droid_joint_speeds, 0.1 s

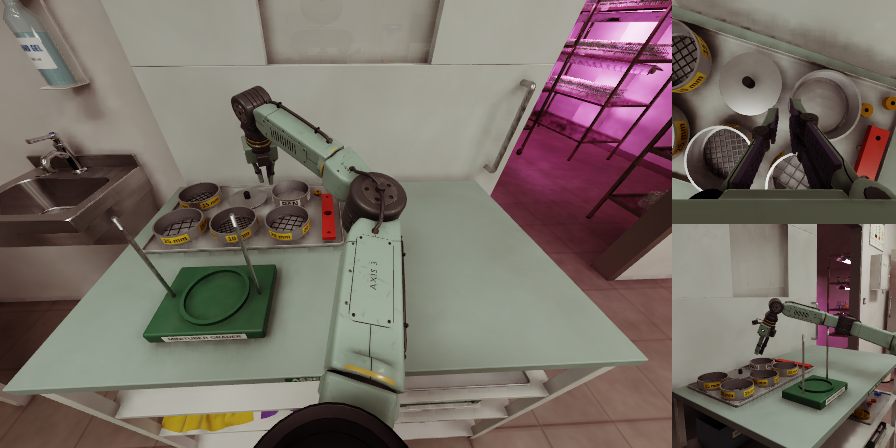R joints 19 101 -78 65 84 -85 -151, 920 184 122, 38 13 -91, 31 -95 -1, 14. Torso joints 610. Base. Head -3 40. Camera 241 -4 489, 76 -4 -64, -5 -100 0

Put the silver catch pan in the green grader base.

[-0.34, 0.01, -0.08, -0.67, -0.10, -0.03, -0.19, 0.73, 0.000, 0.000, 0.000, 0.00, 0.00, 0.00]
